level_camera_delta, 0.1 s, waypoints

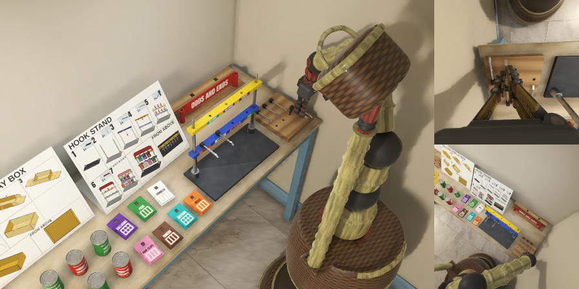R 351 1402 1315, -8 99 8, -68 0 -73, 4. Base. Camera 1481, 1 78 63, 100 -1 0

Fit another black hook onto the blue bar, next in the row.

R464459454499500500496 B500500500
